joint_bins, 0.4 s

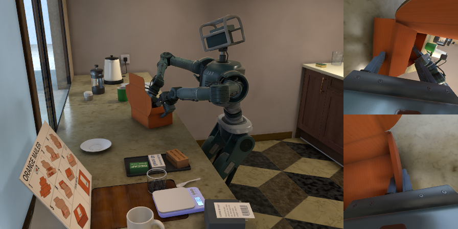R joints 104 44 -116 119 57 -54 70, 492 -128 27, 53 19 -83, 32 -95 -1, 9. L joints 110 58 -115 128 -91 28 -89, 416 75 103, 32 -69 -65, 20 -62 76, 79. Torso joints 373. Base. Camera 704 1746 692, -20 -92 -34, -98 21 0

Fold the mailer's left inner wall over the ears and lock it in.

128 128 128 127 128 128 128 15 123 130 128 146 39 142 208 139 128 128 128 128
